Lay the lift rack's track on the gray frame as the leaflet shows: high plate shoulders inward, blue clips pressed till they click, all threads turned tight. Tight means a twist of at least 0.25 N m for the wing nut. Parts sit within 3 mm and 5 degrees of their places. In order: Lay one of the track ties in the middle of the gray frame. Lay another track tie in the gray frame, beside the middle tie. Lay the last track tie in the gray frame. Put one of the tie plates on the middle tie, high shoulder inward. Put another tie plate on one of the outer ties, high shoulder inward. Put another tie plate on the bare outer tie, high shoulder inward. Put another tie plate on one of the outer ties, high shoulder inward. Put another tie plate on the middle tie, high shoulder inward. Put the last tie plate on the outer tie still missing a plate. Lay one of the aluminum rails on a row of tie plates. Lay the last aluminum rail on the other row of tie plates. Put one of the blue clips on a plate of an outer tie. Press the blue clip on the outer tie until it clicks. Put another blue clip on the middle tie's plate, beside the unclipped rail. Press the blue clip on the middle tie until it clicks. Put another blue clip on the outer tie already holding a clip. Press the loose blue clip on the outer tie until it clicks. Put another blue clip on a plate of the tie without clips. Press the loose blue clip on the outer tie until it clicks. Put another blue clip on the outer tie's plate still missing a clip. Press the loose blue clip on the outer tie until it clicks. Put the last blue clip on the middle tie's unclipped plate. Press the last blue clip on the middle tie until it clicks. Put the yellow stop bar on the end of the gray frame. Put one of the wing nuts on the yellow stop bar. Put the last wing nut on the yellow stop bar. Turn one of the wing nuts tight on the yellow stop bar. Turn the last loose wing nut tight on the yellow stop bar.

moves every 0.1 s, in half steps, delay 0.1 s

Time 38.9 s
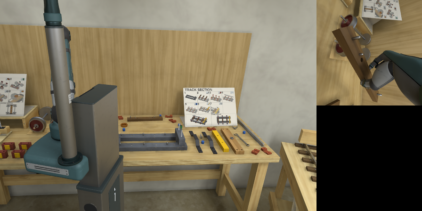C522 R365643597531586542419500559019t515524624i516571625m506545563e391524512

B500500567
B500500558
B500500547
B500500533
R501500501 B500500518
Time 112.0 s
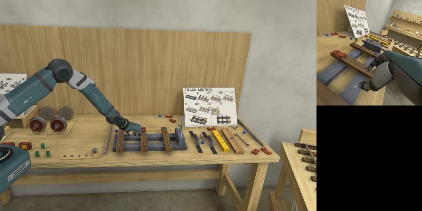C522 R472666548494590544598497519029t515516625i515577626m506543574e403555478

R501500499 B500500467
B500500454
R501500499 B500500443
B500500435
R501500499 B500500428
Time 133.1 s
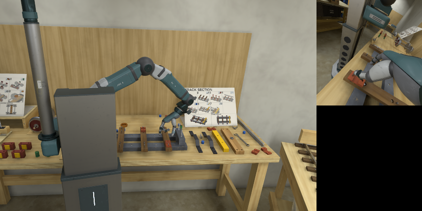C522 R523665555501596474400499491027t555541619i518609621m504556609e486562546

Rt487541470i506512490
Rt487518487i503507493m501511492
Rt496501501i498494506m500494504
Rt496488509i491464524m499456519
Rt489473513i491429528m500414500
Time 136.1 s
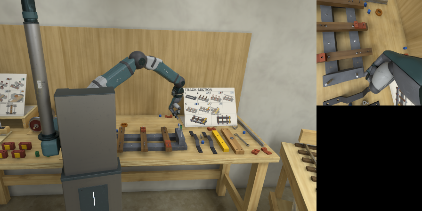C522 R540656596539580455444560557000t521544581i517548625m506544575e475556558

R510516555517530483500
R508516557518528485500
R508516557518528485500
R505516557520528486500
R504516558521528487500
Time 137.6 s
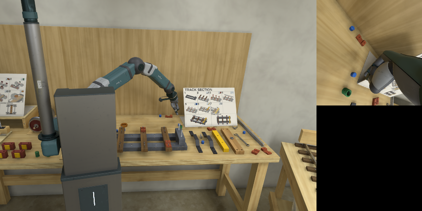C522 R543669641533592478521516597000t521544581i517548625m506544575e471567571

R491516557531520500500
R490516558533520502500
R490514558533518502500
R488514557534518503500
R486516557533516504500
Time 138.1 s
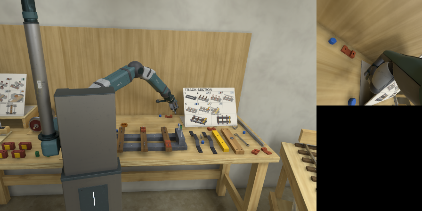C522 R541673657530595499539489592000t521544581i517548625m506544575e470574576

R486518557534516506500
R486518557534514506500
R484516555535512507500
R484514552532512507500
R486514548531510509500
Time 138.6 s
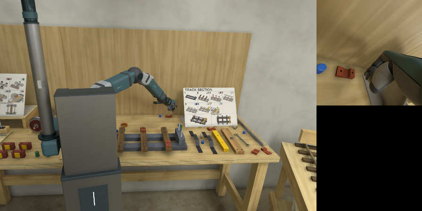C522 R537677673526594524552466578000t521544581i517548625m506544575e469584581

R487512538525508506500
R489510528518504504500
R493504516511502503500
R497502506
hold
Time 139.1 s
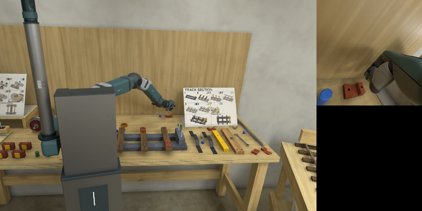C522 R534680683522589541559455567000t521544581i517548625m506544575e467592583

hold
R494508503
R490518504500498500500
R487524507
R487524507500498500500
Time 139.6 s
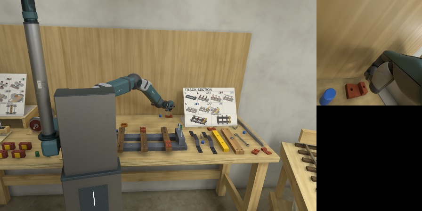C522 R533682683522588541558454567000t521544581i517548625m506544575e467594584

R490524504
R494524503
R496526501
R499526501
R500516500
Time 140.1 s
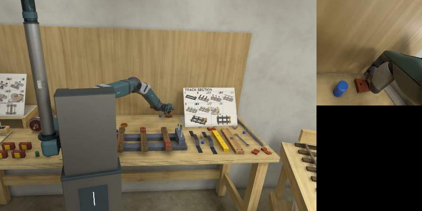C522 R531688684521588541558454568000t521544581i517548625m506544575e467600585

R500506497
R499498490
R497498483
R499500479
R500500477500502500500
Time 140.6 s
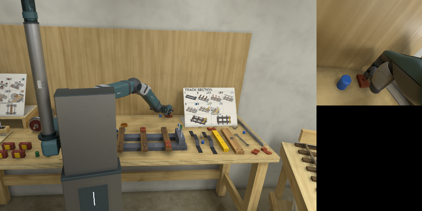C522 R531690682522588541558454567000t521544581i517548625m506544575e467600584

R500500477
R500500477
R500502477500502500500
R500500477
R499500476
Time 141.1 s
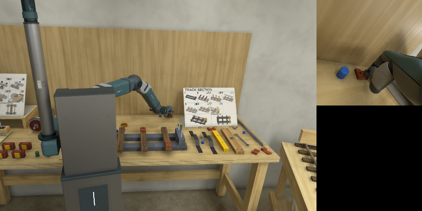C522 R531690677523588541559454566000t521544581i517548625m506544575e468595583

R499500479500502500500
R499500487
R500498497
R500488503
R501474507
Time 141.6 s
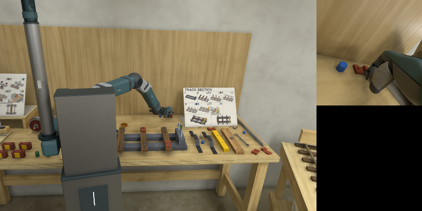C522 R530690673523588541560454566000t521544581i517548625m506544575e468592583

R500466506
R500464503
R500466500
R500468500
R500480500
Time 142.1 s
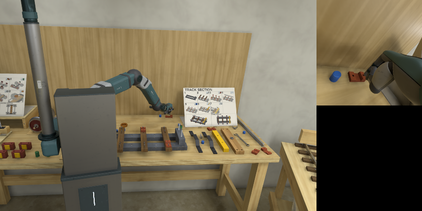C522 R531682674523588541560454566000t521544581i517548625m506544575e468586582

hold
hold
R504506510
R507510518
R508512523500498500500
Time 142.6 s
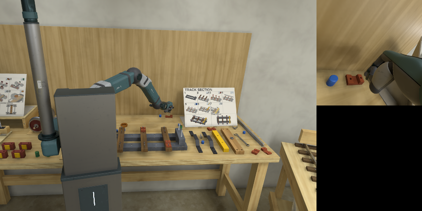C522 R531680674523588541560454566000t521544581i517548625m506544575e467585582

R508512523
R508512523
R508512523
R510512524500498500500
R507514521
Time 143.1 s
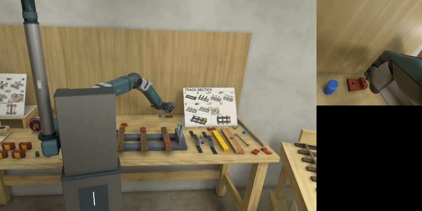C522 R533683680522588541559454566000t521544581i517548625m506544575e468593583

R504518516
R503520508
R501524504
R501524501
R500516500
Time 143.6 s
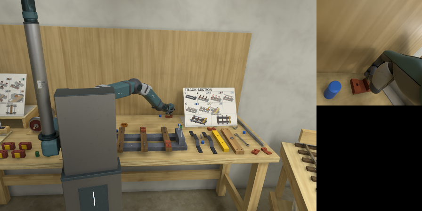C522 R534688684522588541559454567000t521544581i517548625m506544575e468602584

R499506499
R496500493
R492500489
R492500486
R490500484
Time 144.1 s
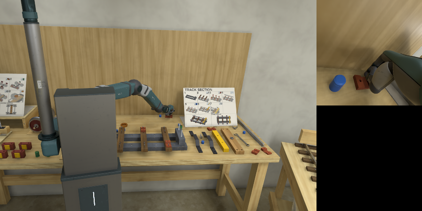C522 R534690683522588541559454567000t521544581i517548625m506544575e468602584

R490498484
R490498487
R494500491i500499500
R497500497
hold
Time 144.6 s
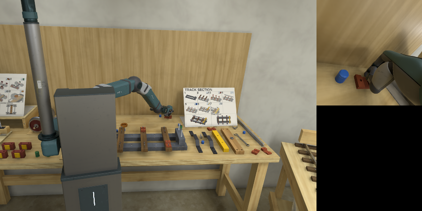C522 R531690680522588541559454567000t521544581i517549625m506544575e468598584

hold
R499500493
R497500486
R497498483
R497500486500500500500
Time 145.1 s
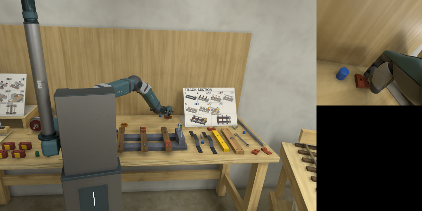C522 R531691678522588541559454567000t521544581i517547624m506544575e468596584

R496500496
R490500504500498500500i500501500
R483500508
R479500507500496500500
R476500507i500502501
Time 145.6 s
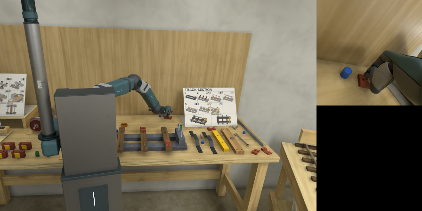C522 R528690677522588541558454567000t521544580i518546624m506544575e467595584

R476500504500496500500
R482500496
R490500487
R496498484
R497500483499502501500
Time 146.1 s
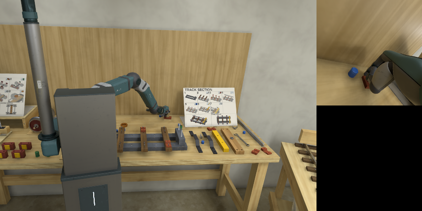C522 R524690676522588542557454568000t521544580i518548625m506544575e466592585

R497500489i499500500
R499498496500500500500
R501486504
R503474508
R501466507
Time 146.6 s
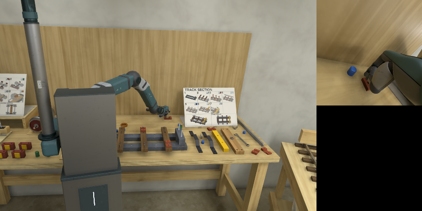C522 R524689675522588541557454568000t521544580i517548625m506544575e466590584

R500466503
R500466500
R500470500
R500480500
hold
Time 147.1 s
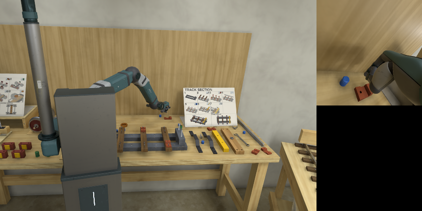C522 R524680676522588541557454568000t521544580i517548625m506544575e465583583

hold
hold
R499488499
R496480493
R490482487
R486492480
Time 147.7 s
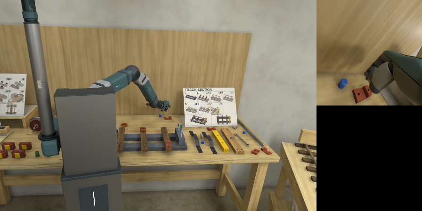C522 R523678675522588541557454568000t521544580i517548625m506544575e464580582

R483498477
R483500474
R482500476
R483502477
R490500487
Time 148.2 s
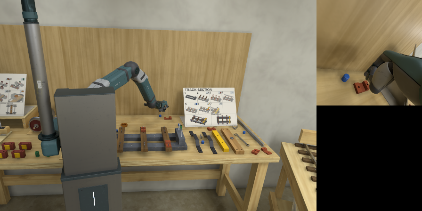C522 R519677669522588542557454568000t521544580i517548625m506544575e464575581

hold
R500500500
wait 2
Rt500500507i499509502
Rt498492529i498522504
Rt496468542i498542502
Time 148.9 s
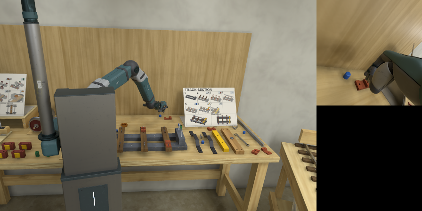C522 R518677668522588541557454568000t521544585i517551625m506544575e463573581

Rt495449534i499550498
Rt497455515
Rt498472500
Rt499489497i500508497
Ri500503499
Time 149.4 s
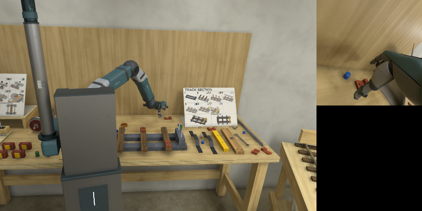C522 R518677668522588541557454568067t515491624i515603625m506544575e463573581

hold
hold
Rt500499500
Rt500506501i500497501
R503500500496496496500t500517502i500489502
R506500503487492490500t500516501i500489501
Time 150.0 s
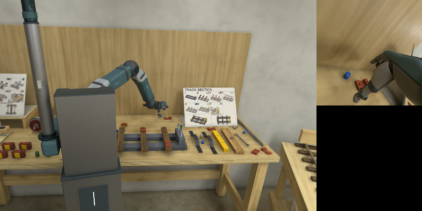C522 R518677668522588541557454568070t515489623i515605624m506544575e463573581

R510500504483488486500t500513500i500487500
R511502506479486482500t500511500i500489500
R514502506477484480500t500507500i500488500
R514502506475484480500t500507500i500488500
R513502504475482480500i500496500
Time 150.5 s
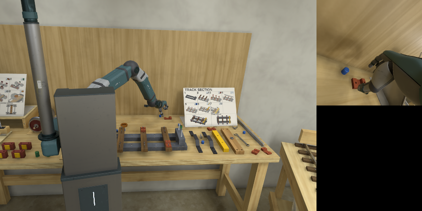C522 R521677668530590530543459580038t515511625i515585626m506544575e463574581

R513502504476482479500t500503500i500496500
R513502504476482479500t500503500
R514502506475480480500t500501500i500497500
R513502504476480482500t501509499i501489499m500500498
R513504504477480480500t500502500i500497500m500500499
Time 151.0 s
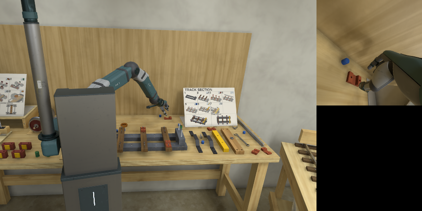C522 R525678669544589516522473594030t515516624i515577626m506544575e464576581

R513504504477480480500t500499500i499502500m500499500
R513504504476480482500t500497500i499506500m500500501
R513502504477480483500
R511502503480482483500
R510506501484486487500
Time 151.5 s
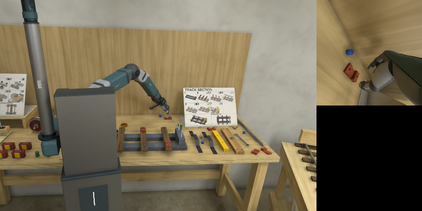C522 R529679670556582507501491600028t515517624i515576625m506544574e464579582

R507512501489490491500
R504510501
R501504501499498499500
hold
hold
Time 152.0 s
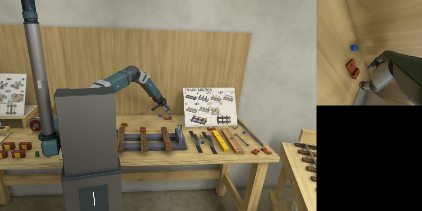C522 R531680670562579505492500600028t515517624i515577625m506544574e465581583

R499512499
R497526500
R499532501
R499530501
R500530500
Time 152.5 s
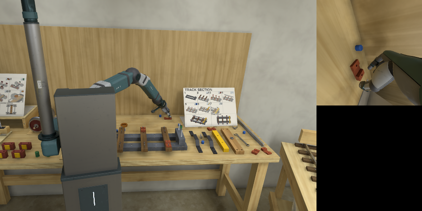C522 R531686670561579505492500600028t515517624i515577625m506544574e465585583

R500528500
R500518500
hold
R499500499
Rt500505500i500495500
